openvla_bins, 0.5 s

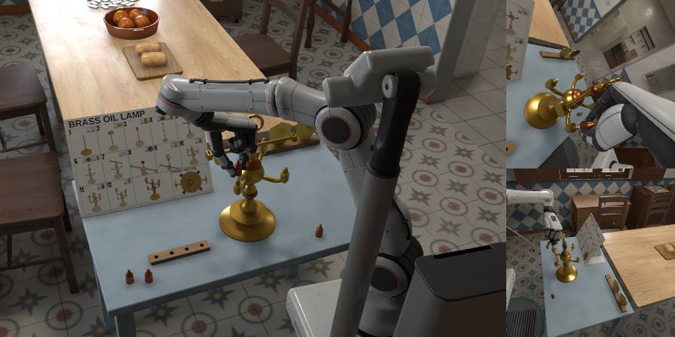R -40 -5 1526, 22 88 41, 69 -44 58, 6, tips 22 48 176, 22 85 178, 9 65 89, -14 61 80, -31 59 72. Camera 1975, 5 -79 -62

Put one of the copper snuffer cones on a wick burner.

128 131 130 128 128 128 0 128 128 128 128 128 128 128 128 128 128 128 128 128 128 128
